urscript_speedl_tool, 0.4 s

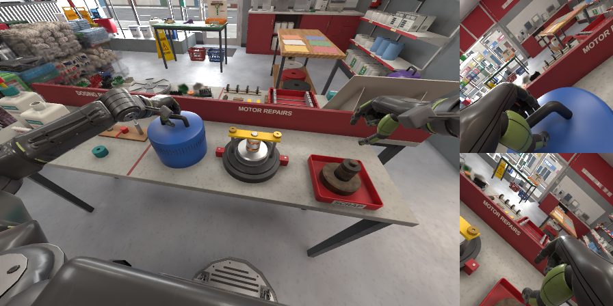R 342 259 317, -1 95 30, -3 -30 95, 29, tips 15 16 124, 15 77 125, 7 43 74, -10 40 66, -22 39 60. L -216 352 504, 8 94 33, -23 34 -91, 34, tips 15 -22 124, 21 -71 125, 4 -71 125, -12 -71 122, -28 -74 109. Base. Camera 522, 0 74 67, 100 0 0

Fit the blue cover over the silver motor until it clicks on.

speedl(in_tool([0.000, 0.000, 0.000, 0.00, 0.00, 0.00]), a=5) # right
rq_move(178) # right
set_thumb([0.000, 0.000, 0.000]) # right
set_index([0.000, 0.000, 0.000]) # right
set_middle([0.000, 0.000, 0.000]) # right
set_ring([0.000, 0.000, 0.000]) # right
set_little([0.000, 0.000, 0.000]) # right
speedl(in_tool([0.000, 0.001, 0.004, 0.00, 0.00, 0.00]), a=5) # left
rq_move(190) # left
set_thumb([-0.001, -0.014, 0.000]) # left
set_index([0.000, 0.010, 0.001]) # left
set_middle([0.000, 0.013, 0.001]) # left
set_ring([0.000, 0.015, 0.000]) # left
set_little([0.000, 0.013, 0.000]) # left
set_base([0.000, 0.000, 0.000])
